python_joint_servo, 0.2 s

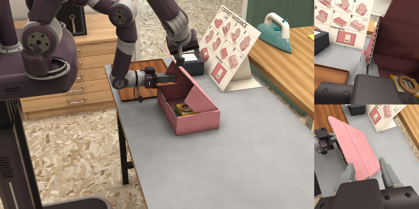R joints 8 24 22 101 -106 -37 29, 521 -119 1101, 37 54 -76, 93 -25 27, 58. L joints -25 76 28 90 27 -97 8, 521 86 915, 99 3 -12, 4 -100 3, 6. Torso joints 827. Base. Camera 147 -1266 1632, 19 83 -52, 97 -23 -2
right.servo_j([0.131, 0.426, 0.379, 1.758, -1.849, -0.653, 0.505])
right.gripper.move(0.058)
left.servo_j([-0.433, 1.335, 0.493, 1.577, 0.467, -1.688, 0.148])
left.gripper.move(0.006)
torso.move(0.827)
base.move(0.000, 0.000, 0.000)

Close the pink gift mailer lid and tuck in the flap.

right.servo_j([-0.038, 0.534, 0.252, 1.684, -2.130, -0.640, 0.799])
left.servo_j([-0.433, 1.334, 0.492, 1.577, 0.468, -1.685, 0.148])
left.gripper.move(0.000)
